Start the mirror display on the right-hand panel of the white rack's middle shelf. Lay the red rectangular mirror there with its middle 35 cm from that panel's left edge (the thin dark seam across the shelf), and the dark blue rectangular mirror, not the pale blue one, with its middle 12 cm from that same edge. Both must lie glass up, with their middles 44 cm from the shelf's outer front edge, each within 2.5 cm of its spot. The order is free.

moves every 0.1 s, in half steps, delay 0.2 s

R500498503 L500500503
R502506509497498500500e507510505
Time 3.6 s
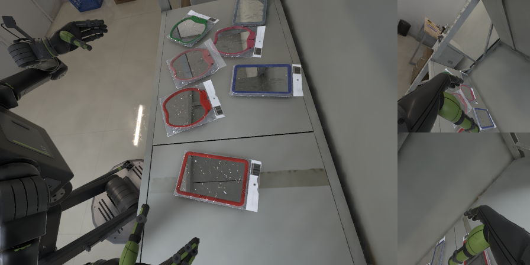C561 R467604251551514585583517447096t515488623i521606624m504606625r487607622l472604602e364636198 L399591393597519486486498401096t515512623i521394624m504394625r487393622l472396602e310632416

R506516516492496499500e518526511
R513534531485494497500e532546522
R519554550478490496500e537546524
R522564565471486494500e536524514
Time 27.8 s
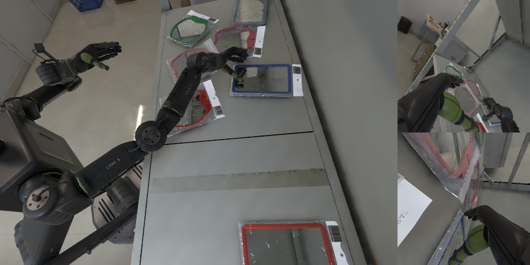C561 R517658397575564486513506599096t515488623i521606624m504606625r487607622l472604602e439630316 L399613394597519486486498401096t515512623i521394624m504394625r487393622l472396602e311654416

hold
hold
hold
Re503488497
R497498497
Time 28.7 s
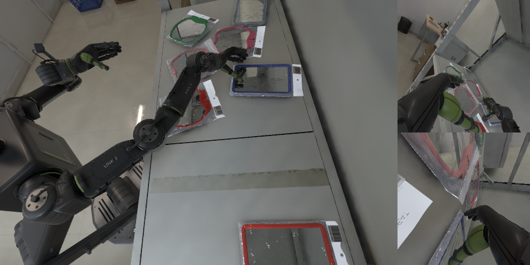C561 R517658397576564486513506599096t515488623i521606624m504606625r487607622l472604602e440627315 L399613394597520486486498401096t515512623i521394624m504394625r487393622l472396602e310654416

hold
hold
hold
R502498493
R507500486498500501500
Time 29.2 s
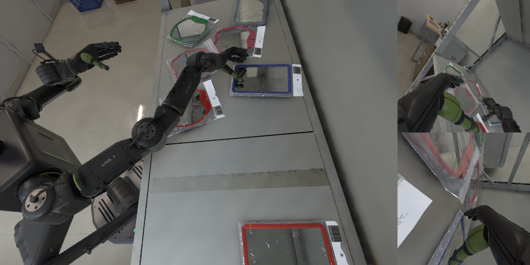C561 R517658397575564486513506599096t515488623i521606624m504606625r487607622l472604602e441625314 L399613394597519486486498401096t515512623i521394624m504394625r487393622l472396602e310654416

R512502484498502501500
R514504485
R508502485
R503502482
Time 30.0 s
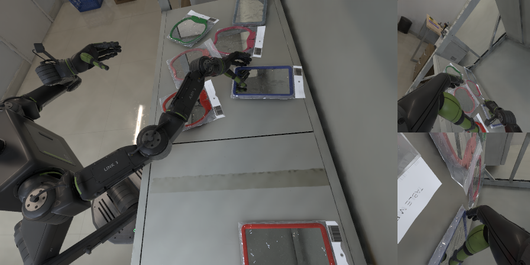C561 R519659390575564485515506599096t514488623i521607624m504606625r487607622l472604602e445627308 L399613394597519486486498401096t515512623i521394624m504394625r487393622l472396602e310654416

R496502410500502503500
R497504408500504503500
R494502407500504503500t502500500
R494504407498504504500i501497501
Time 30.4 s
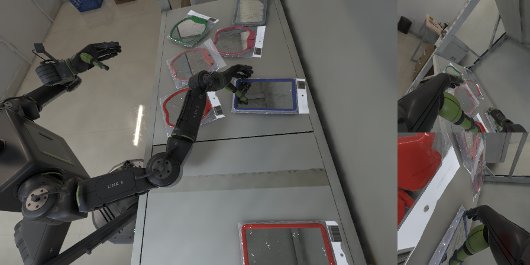C561 R519659372574565485515505599096t514488623i521607624m504606625r487607622l472604602e453629288 L399613394597519486486498401096t515512623i521394624m504394625r487393622l472396602e310654416

R494504407
R494504407t503501500
R494504407500500503500
R494504407500498503500t503499500
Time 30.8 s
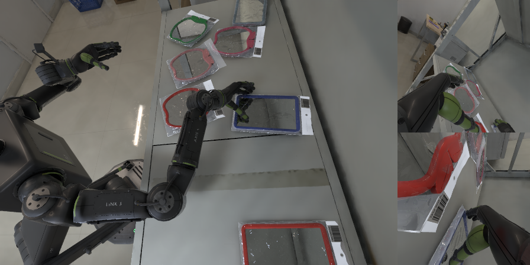C561 R517659353573566484517506598096t514488622i521606624m504606625r487607622l472604602e456631268 L399613394597519486486498401096t515512623i521394624m504394625r487393622l472396602e310654416

R492504406498496501500t503498499
R492504409498496501500t503496498
R492504409498496501500t503496498
R492500409498494501500t504498499
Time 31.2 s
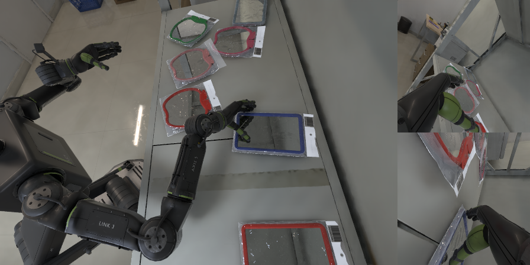C561 R516659333573567485515506599096t514487622i521606624m504606625r487607622l472604602e453630248 L399613394597519486486498401096t515512623i521394624m504394625r487393622l472396602e310654416

R491500407i501499500
R491500410501496502500
R491502420501496502500i501500500
R495502433500496500500i500501500
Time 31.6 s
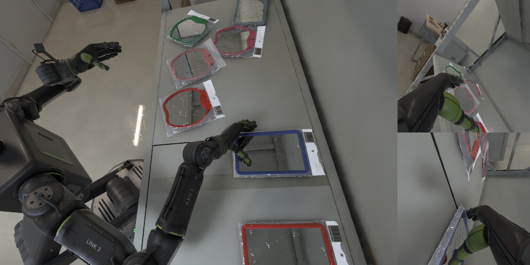C561 R514659313573567487511506599096t515484620i522604625m504606625r487607622l472604602e446627230 L399613393597520486486498401096t515512623i521394624m504394625r487393622l472396602e310654416

R496502453
R498502470i500499500
R498502486i500498500
Ri500497500
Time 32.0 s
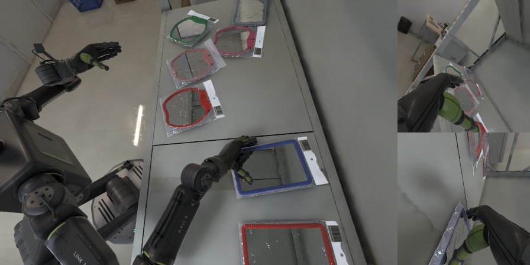C561 R513659300574567489509506599096t515484620i522606624m504606625r487607622l472604602e439623218 L399613393597520486486498401096t515512623i521394624m504394625r487393622l472396602e310654416

Ri500497501
Ri500494502
Ri500492503
Ri500493502
hold
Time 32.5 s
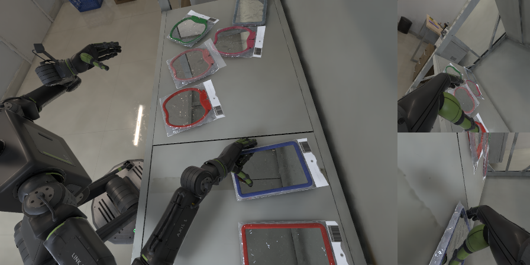C561 R513659299574567489509506599096t514484620i521604624m504606625r487607622l472604602e438622216 L399613393597520486486498401096t515512623i521394624m504394625r487393622l472396602e310654416

Ri500495501
Ri500495501
hold
Ri501494501
Ri501494502
Ri501493502
Ri501493502
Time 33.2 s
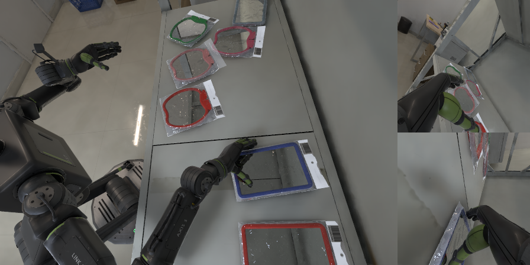C561 R513660299574567490509506599096t515482619i520600625m504606625r487607622l472604602e438622216 L399613393597520486486498401096t515512623i521394624m504394625r487393622l472396602e310654416

hold
Ri501494501
R500494500500500503500i501495501
R500480503500502503500
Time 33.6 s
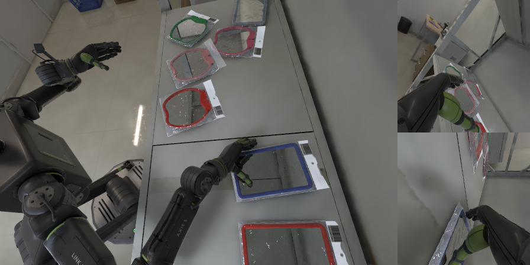C561 R513659299574567490509506599096t515482619i520599626m504606625r487607622l472604602e438622216 L399613393597520486486498401096t515512623i521394624m504394625r487393622l472396602e310654416

R491454505501508504500
R477428507502512509500t499503502i500506499
R460418503501514510500t498504503i500510498
R445420495499514511500i500510497
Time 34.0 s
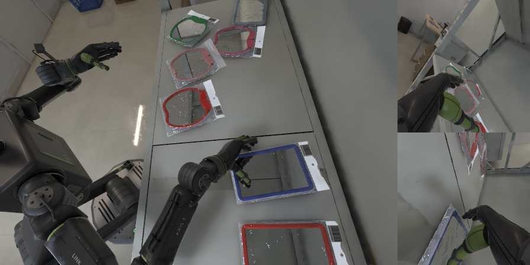C561 R512653299571569487512506599096t518483620i521594627m504606625r487607622l472604602e438622217 L400613393597520486486498401096t515512623i521394624m504394625r487393622l472396602e310654416

R434428488501516513500
R427436484502516511500
R429442482502516511500t499500500
R434446485499514511500
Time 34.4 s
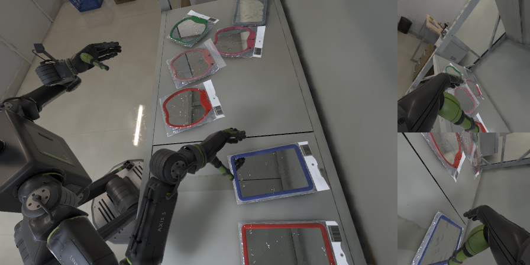C561 R499637297563575480523507597096t516488623i521602625m504606625r487607622l472604602e439620218 L399613393597520486486498401096t515512623i521394624m504394625r487393622l472396602e310654416

R447456491501512510500
R465472493501508507500
R482484497500504503500
hold
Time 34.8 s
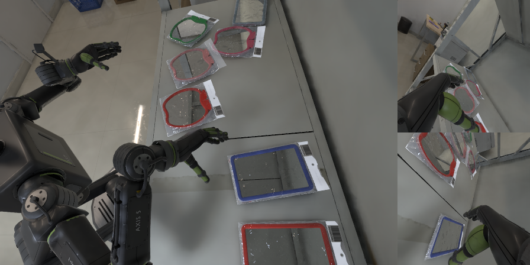C561 R486627294555580476531507595096t515488623i521602626m504606625r487607622l472604602e439619218 L399613393597520486486498401096t515512623i521394624m504394625r487393622l472396602e310654416

hold
R498498501
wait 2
R498498504
R497498505
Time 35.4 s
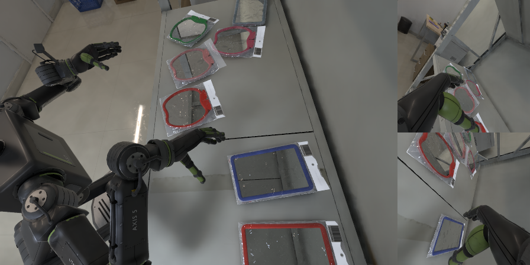C561 R485626294554580475532508594096t515488623i521602626m504606625r487607622l472604602e439619218 L399613393597520486486498401096t515512623i521394624m504394625r487393622l472396602e310654416

L498500501
hold
hold
hold
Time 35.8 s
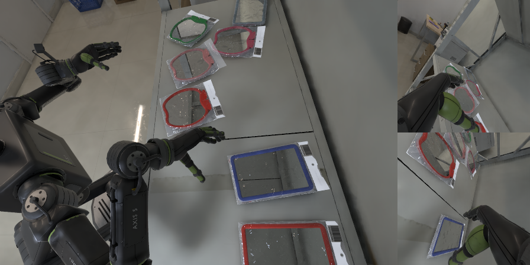C561 R485626294554580475532508594096t515488623i521602626m504606625r487607622l472604602e440619219 L399613393597520486486498401096t515512623i521394624m504394625r487393622l472396602e310654416

hold
hold
hold
hold
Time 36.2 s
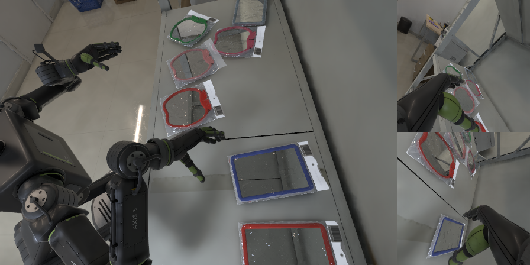C561 R485626294554580475532508594096t515488623i521602626m504606625r487607622l472604602e440619219 L399613393597520486486498401096t515512623i521394624m504394625r487393622l472396602e310654416

hold
hold
hold
hold
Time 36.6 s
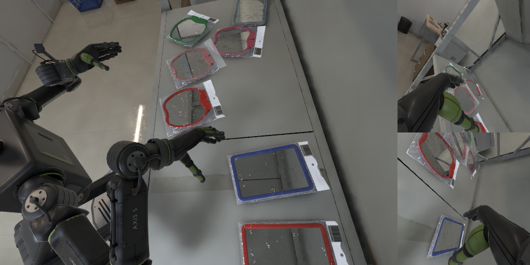C561 R485626294554580475532508594096t515488623i521602626m504606625r487607622l472604602e440619219 L399613393597520486486498401096t515512623i521394624m504394625r487393622l472396602e310654416

done
